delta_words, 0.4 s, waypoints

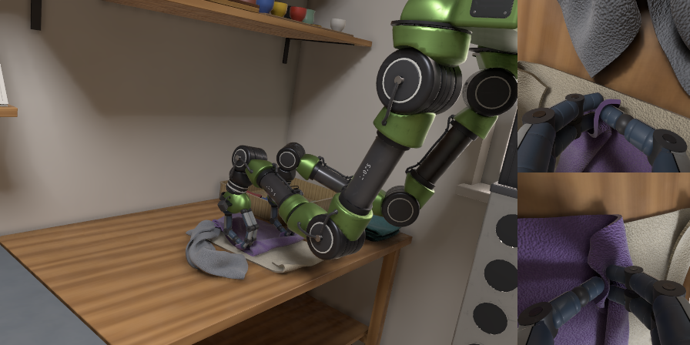R 153 499 1347, 30 92 -27, 66 -40 -63, 1, tips 0 -8 142, 12 11 146, -12 9 145. L 21 499 1214, 30 92 -27, -80 40 45, 0, tips 0 5 141, 12 -9 145, -12 -11 146. Base. Camera 533, 3 23 97, 99 -13 0

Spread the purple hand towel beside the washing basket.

R left 3 up 1 away 2 tipleft 1 open 24t500487503i500510501m500511502 L left 1 up 1 away 2 tipaway 1 tipleft 1 open 25t500517505i500489502m500491501 B500500500
